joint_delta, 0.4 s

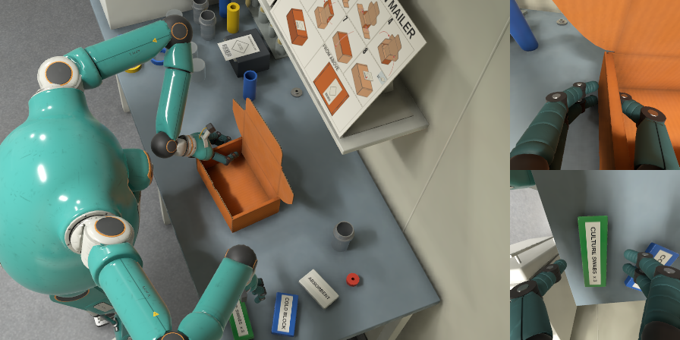R joints 83 106 -85 135 92 -69 52, 304 -359 64, -1 0 -100, 100 -7 -1, 83, tips 0 -51 145, 12 49 146, -12 49 146. L joints 101 37 -114 132 -158 97 49, 446 98 34, 83 7 -56, 10 -99 2, 13, tips 0 27 146, 12 -3 146, -12 -3 145. Torso joints 467. Base. Camera 71 -927 1662, 22 48 -85, 94 -35 4

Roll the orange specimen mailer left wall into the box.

R501502501501501500499501t500500500i500500500m500500500 L489475485488481537511560t500523500i500462501m500462502
